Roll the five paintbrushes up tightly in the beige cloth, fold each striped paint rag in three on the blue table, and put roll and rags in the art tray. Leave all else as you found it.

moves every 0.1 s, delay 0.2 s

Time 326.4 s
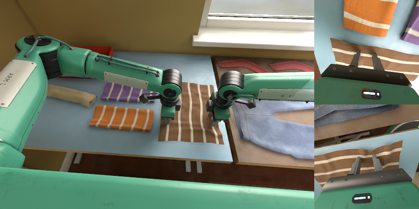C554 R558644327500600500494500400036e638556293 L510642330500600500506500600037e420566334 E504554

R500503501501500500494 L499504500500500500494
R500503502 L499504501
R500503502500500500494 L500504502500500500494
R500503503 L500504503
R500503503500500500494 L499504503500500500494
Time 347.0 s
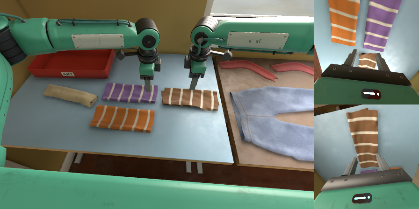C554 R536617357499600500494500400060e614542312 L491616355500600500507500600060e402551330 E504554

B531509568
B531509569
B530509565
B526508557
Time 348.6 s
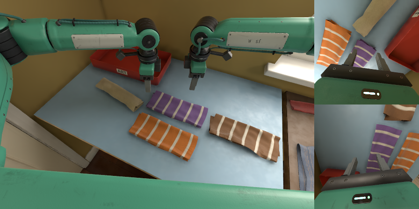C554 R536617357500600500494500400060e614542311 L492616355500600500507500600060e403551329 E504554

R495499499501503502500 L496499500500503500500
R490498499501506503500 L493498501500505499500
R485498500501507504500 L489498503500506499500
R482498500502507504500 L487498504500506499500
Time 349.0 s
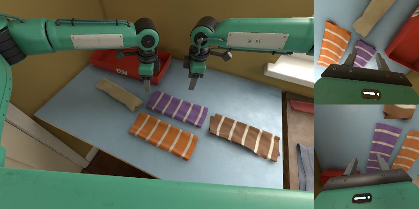C554 R535617357498600500491500400060e614542311 L491616355500600500509500600060e402551329 E504554

R479498500502507504500 L485498505500507500500
R477498500502507504504 L483498505500507500504
R474498500502507504500 L481498506500506499500
R472498500502508505505 L480498506500506499504
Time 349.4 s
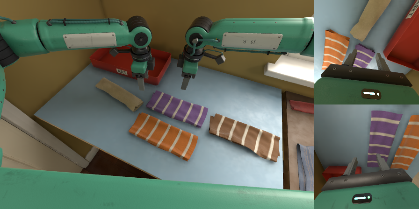C554 R527617357493600503481501402060e612543313 L485615357501600499519500598060e398552327 E504554

R470498500501507505500 L479498506500506500500
R470499500501507504503 L478499507500507500503
R469500499502507504500 L477500508500507499500e486499492
R468500499502508504503e479500509 L476501508500506499504
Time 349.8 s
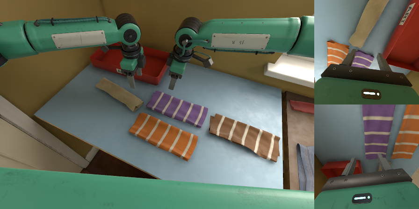C554 R515616358487599506470502405071e606544316 L477615360502600499527500596070e391552324 E504554

R468501499502507504500 L477501507500506500500
R467501500502507504504 L477502508500506500503
R468505499502507505500 L477505507500506500500
R468504499502507505503 L477505508500506499503
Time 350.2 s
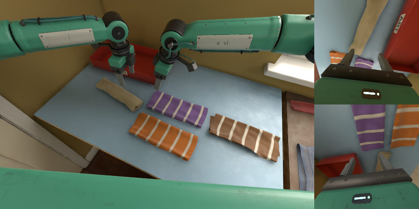C554 R502617358483598510460502408078e598544320 L467616364503600499537500593077e385551320 E504554

R469506498502507504500 L478507507500507499500
R469508497502507504503 L479509507500507500504
R471509498502507505500 L481509507500506500500
R473509498502507505504 L482509507500506500503
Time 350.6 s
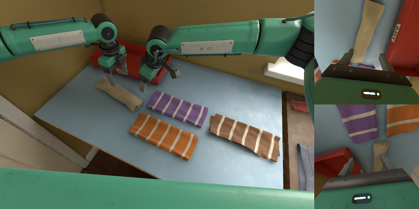C554 R488619358478596514451502413084e589547323 L457619367504600498545500589084e379553316 E504554

R475509498501506504500 L483510506500506499500
R476510497501504502500 L483511505500506499500
R478509497501502501500 L485510504500506500500
R480509497 L487509504500506500500
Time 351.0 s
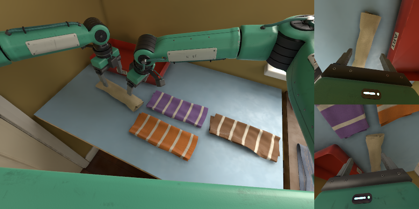C554 R477624357474595518443500418088e580550325 L450623370505600497553500585087e376556313 E504554

R483508497 L489508504
R485507497e482505502 L489507504
R488505498e486503501 L491506502
R491504498e488504501 L494504501
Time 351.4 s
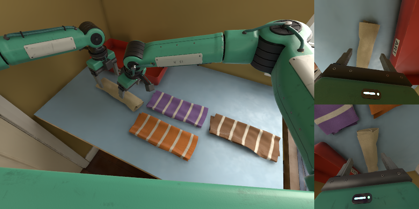C554 R469628356474595519442500419088e572554326 L444627372505600497558500581087e374558311 E504554

R495502498e494505501 L497503500
Re497501500
hold
R501499499
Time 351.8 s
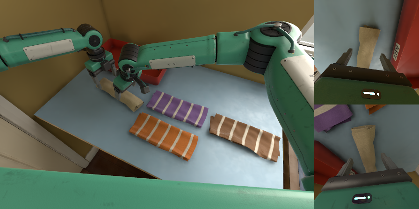C554 R465630356474595519442500419088e567554327 L441630373505600497558500581087e373559311 E504554

hold
hold
R502499500 L501498499
L502498499
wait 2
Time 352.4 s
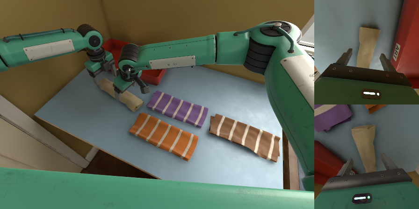C554 R465630356474595519442500419088e568554327 L441630373505600497558500581087e373559311 E504554

R501499499
hold
R501502499 L501502499
R501508498 L501508499
R500513498500501500500 L500512498
R500515498 L500514498500501500500
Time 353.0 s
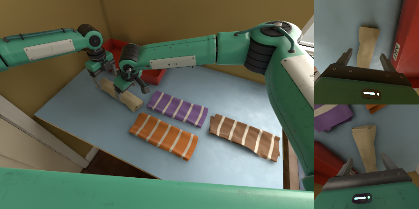C554 R466630356474595519442500419088e568555327 L442630373505600497558500581087e373559311 E504554

R500515498 L500513499
R501514498 L501513499
R501512498 L501512498e504504503
R501509499 L501509498
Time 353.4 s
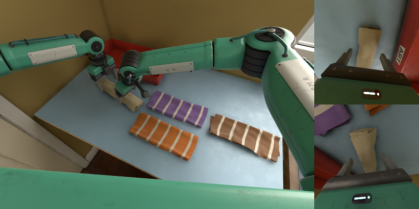C554 R465636356474595519441500419088e567558327 L441636373505600497559500581087e373562311 E504554

R501507499 L501506499
R501506499 L501506499
R501505499500500500497 L501505500500500500497
R501503500 L501503500
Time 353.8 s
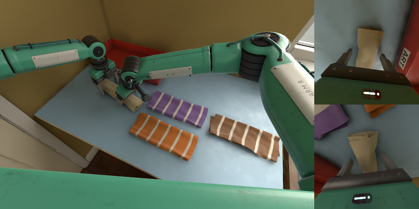C554 R465641355474595519441500419088e566561327 L442641373505600497559500581087e374564311 E504554

R501501501500500501497 L501501500
R502500501 L501500500500500500497
R502499501500500500497 L502499501
R502499501 L502499501500500500497
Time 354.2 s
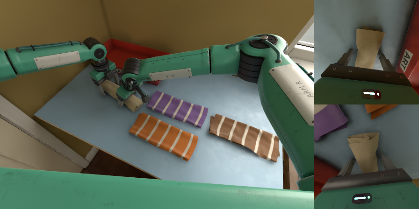C554 R465643356474595519441500419082e566562326 L442642373505600497559500581084e374564311 E504554

R502499501500500500497 L502498501
R502499501 L502499501501500500497
R502499501501500500497 L503498501
R502499501 L502499501500500501497
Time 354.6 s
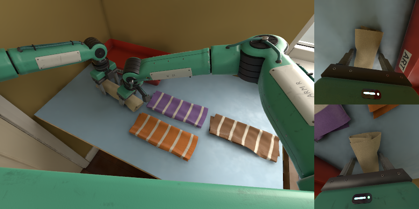C554 R466643357474595519441500419076e566562326 L442642374505600497559500581078e375564312 E504554

R503499500500500500497 L502499501
R503499501 L502499501500500500497
R502499501500500500497 L502499501
R502499501 L502499501500500500497
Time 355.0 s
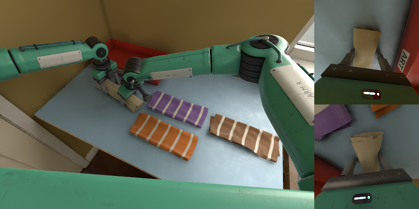C554 R467643357474595519441500419070e567562326 L443642375504600497559500581072e376565313 E504554

R501499500500500500497
L502498500500500500497
R501499499500500500497
L501499499500500500497
